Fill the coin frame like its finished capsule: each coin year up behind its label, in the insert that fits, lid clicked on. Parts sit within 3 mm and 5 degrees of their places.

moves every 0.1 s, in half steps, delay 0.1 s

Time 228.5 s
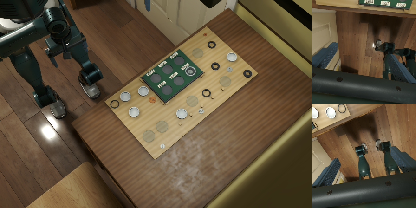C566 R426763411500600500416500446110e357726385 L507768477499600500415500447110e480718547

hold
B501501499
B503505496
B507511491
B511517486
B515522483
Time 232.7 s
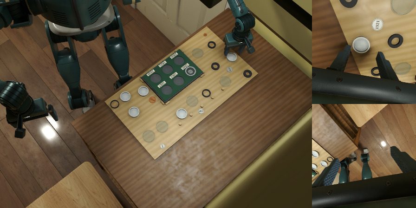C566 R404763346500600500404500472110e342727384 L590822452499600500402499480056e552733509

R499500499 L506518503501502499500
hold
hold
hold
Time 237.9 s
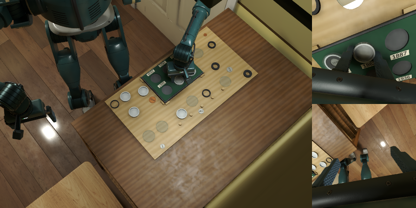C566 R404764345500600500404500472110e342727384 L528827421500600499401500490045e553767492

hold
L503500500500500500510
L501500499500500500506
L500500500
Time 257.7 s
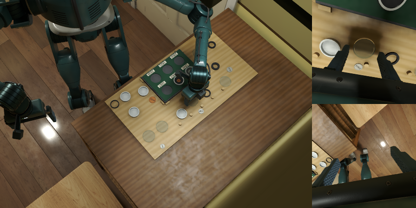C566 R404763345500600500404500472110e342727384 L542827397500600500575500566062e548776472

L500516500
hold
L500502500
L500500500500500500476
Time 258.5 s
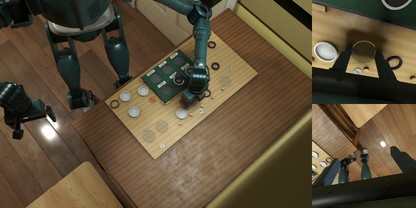C566 R404763345500600500404500472110e342727384 L543831397500600500575500566051e548777472

hold
L500492500
L499480501
L499462504
L494450511
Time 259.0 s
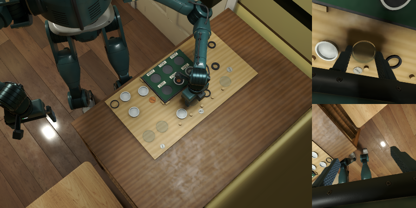C566 R404763345500600500404500472110e342727384 L543829397500600500575500566050e548776472

L480450534
L464460560
L455478577
L454494578
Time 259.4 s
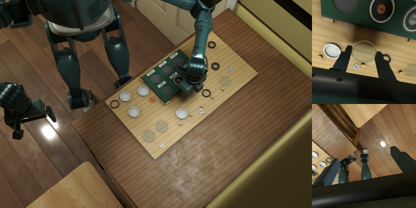C566 R404763345500600500404500472110e342727384 L538820404500600500575500566050e551772478

L459508570
L466514554
L478518534
L489516517
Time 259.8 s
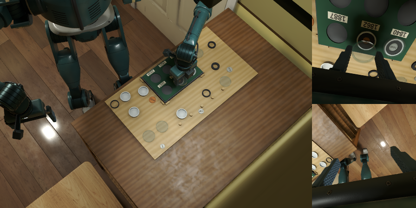C566 R404763345500600500404500472110e342727384 L530820418500600500575500566050e554766490

L497510506500500500500
hold
hold
hold
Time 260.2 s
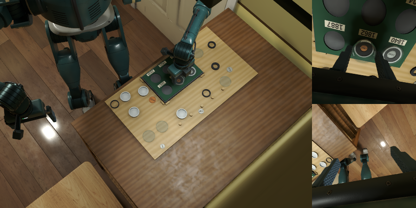C566 R404763345500600500404500472110e342727384 L528822420500600500575500566050e554765491

hold
L499508499507500493500
L496514499511500486500
L497514497510500487500
L500508500
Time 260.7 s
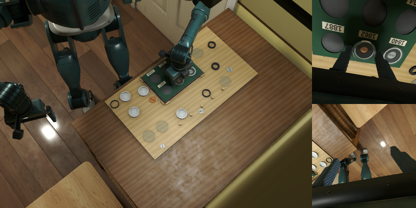C566 R404763345500600500404500472110e342727384 L528824420506600505575492565050e553768488

L501506501
L503504503499500501500
L504504501494500509500
L501504501489500514500
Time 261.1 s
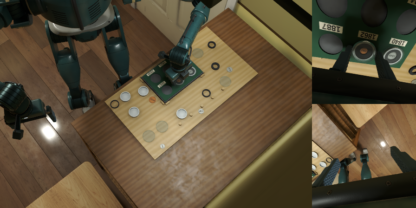C566 R404763345500600500404500472110e342727384 L528825420506600505575492565050e552770487

L500504500490500510500
L500502500496500504500
hold
L500500500
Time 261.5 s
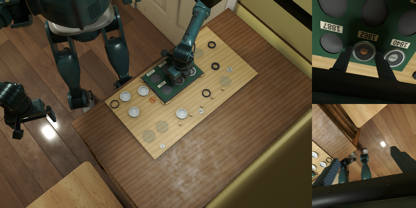C566 R404763345500600500404500472110e342727384 L528826421500600500575500566050e553766491

hold
hold
hold
L497500500
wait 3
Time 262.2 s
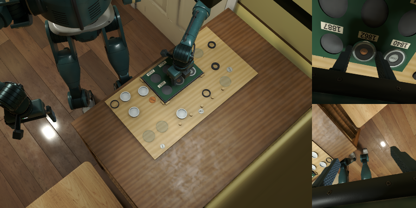C566 R404763345500600500404500472110e342727384 L528826421500600500575500566050e553766491

L500506500
L500510500
L500514500
L500518500
L501520501
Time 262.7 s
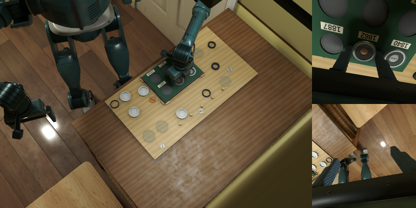C566 R404763345500600500404500472110e342727384 L528826421500600500575500566050e553767491

L501522501
hold
hold
L500512500
L499504501500500500510
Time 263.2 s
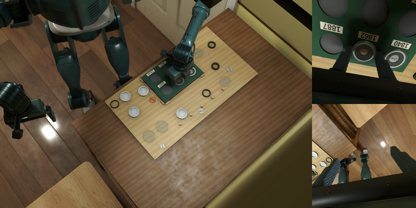C566 R404763345500600500404500472110e342727384 L528827421500600500575500566050e553767491

L499502501500500500506
L501498501
hold
hold
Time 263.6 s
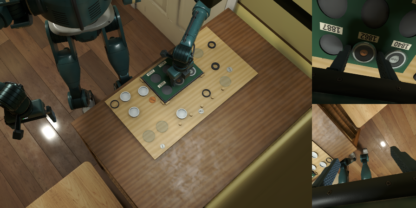C566 R404763345500600500404500472110e342727384 L528827421500600500575500566056e553767491

hold
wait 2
L500490500
L499478496
L500468477
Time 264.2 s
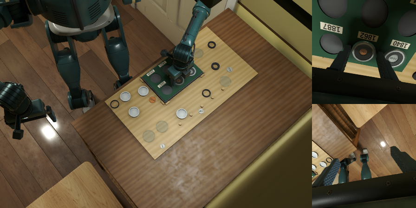C566 R404763345500600500404500472110e342727384 L528825421500600500575500566056e553766492

L501466453
L504476422
L505490398
L505500387
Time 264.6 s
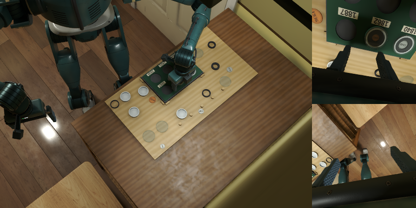C566 R404763345500600500404500472110e342727384 L529820409500600500575500566056e552771483

L506504391500500500500
L504512402
L504518422
L504522450
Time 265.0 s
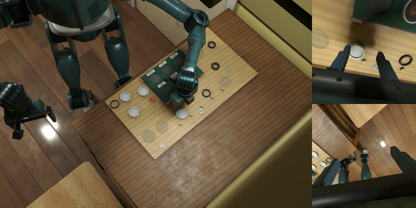C566 R404763345500600500404500472110e342727384 L530821387500600501575500566056e545777462

L504522476
L503514491
hold
L500502500
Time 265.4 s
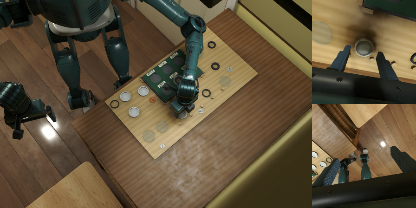C566 R404763345500600500404500472110e342727384 L530824382500600500575500566056e541779456

hold
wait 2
L500514500
L500526500
L501530501
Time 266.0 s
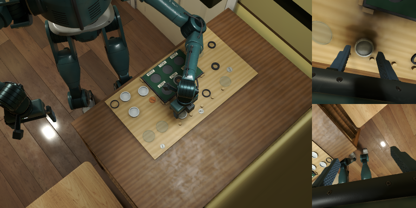C566 R404763345500600500404500472110e342727384 L530825382500600500575500566056e541779456

L501524501
L500514500
L499506499
hold
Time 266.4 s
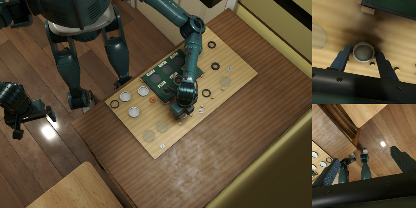C566 R404763345500600500404500472110e342727384 L531830382500600500575500566056e541781457

hold
L500500500500500500482
hold
hold
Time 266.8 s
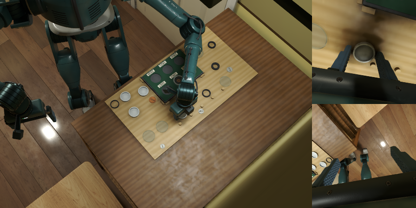C566 R404763345500600500404500472110e342727384 L531831382500600500575500566049e540781456

hold
hold
L500500500500500500493
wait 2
L500490500
L499478501
L497458506
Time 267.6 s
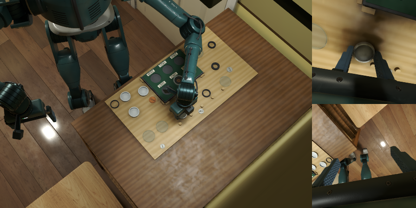C566 R404763345500600500404500472110e342727384 L530830382500600500575500566045e541781456

L492446517
L476450544
L459466570
L451484587
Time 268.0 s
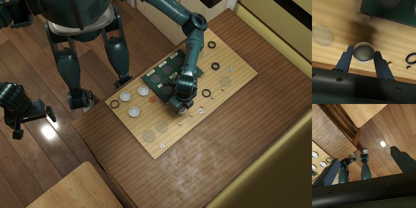C566 R404763345500600500404500472110e342727384 L528820386500600499575500566045e543778459

L450498591
L455508580
L465516564
L479518538
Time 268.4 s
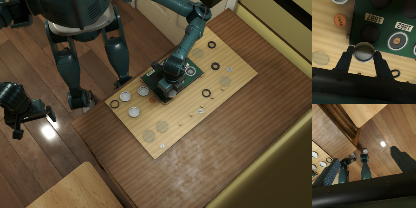C566 R404763345500600500404500472110e342727384 L518819404501600499575500566045e548778472

L489518520
L496512507
hold
hold
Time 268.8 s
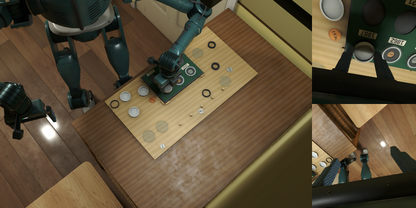C566 R404763345500600500404500472110e342727384 L515822409500600500575500566045e548778476

hold
hold
L500512500509500508500
L499522501517500514500
L499520501516500513500
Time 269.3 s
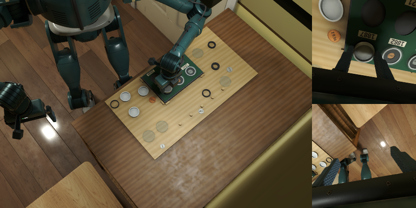C566 R404763345500600500404500472110e342727384 L515824410496600504575500566045e548778476

L499512499509500508500
L501506499503500503500
L503502497497500497500
L503504497489500489500
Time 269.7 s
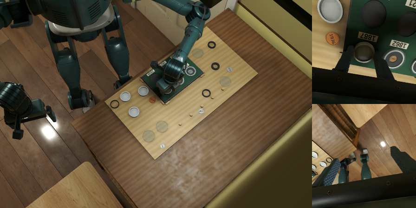C566 R404763345500600500404500472110e342727384 L515826409492599510575500566045e547780474

L500506500482500485500
L499506501484500487500
hold
hold
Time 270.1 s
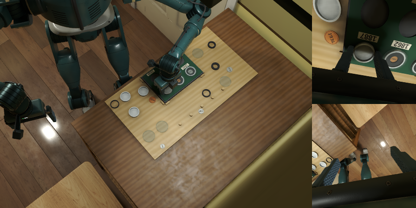C566 R404763345500600500404500472110e342727384 L515827409500600500575500566045e548779477

L500500500
L500500500500500500510
L500500500500500500506
hold
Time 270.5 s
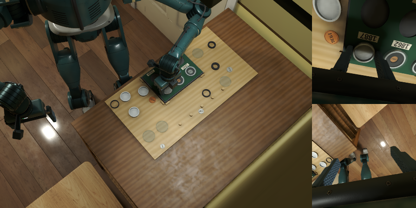C566 R404763345500600500404500472110e342727384 L515827409500600500575500566053e548779477

hold
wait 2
L500490500
L501480501
L513470507
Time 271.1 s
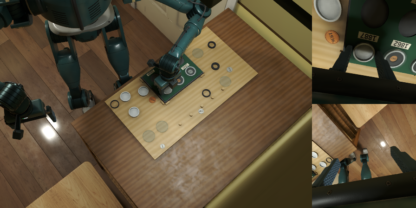C566 R404763345500600500404500472110e342727384 L515826409500600500575500566051e548779477

L527464515500500500497
L553472529
L577484542
L589494549
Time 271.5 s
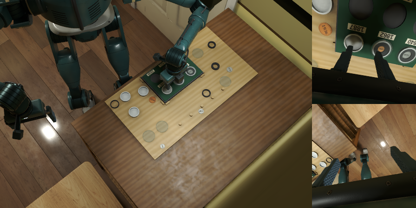C566 R404763345500600500404500472110e342727384 L523820414500600500575500566048e551773481

L591498550
L592500552
L592500552
L591498550
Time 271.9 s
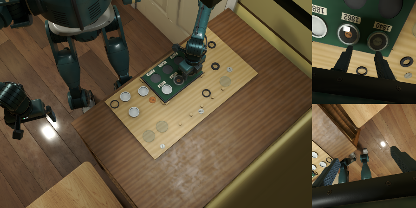C566 R404763345500600500404500472110e342727384 L542820425500600500575500566048e555758497

L591498550
L589502549
L587506549
L572514541
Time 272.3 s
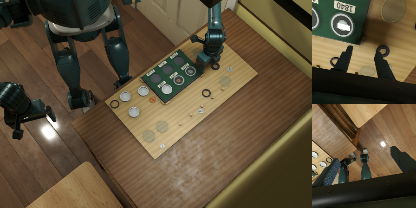C566 R404763345500600500404500472110e342727384 L561820435500600500575500566048e554740505

L555520529
L533522518
L516520510
hold
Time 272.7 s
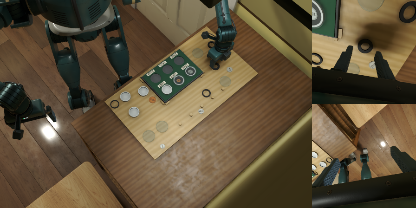C566 R404763345500600500404500472110e342727384 L571824441500600500575501566048e554736507

L500504500
hold
hold
hold
L500516500
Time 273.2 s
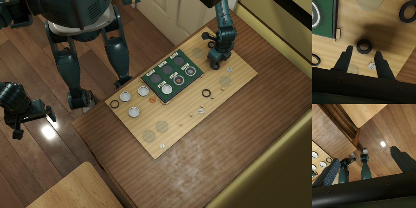C566 R404763345500600500404500472110e342727384 L571825441500600500575500566048e554737507

L499530501
L500534503
L501524501
L500514500
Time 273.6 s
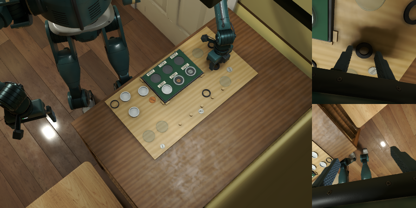C566 R404763345500600500404500472110e342727384 L571830441500600500575500566048e554739506

L500506500
hold
L500500500
L500500500500502500485
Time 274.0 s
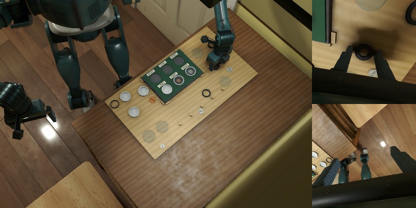C566 R404763345500600500404500472110e342727384 L571831441500600500575500566048e554740505

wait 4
L500500500500500500495
hold
hold
L500490500
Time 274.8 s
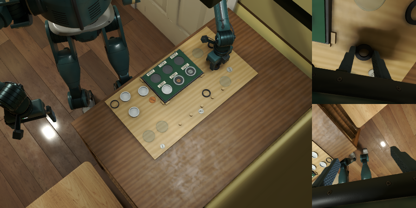C566 R404763345500600500404500472110e342727384 L571831441500600500576500565036e554740505

L499478499
L496460496
L486448492
L457450478
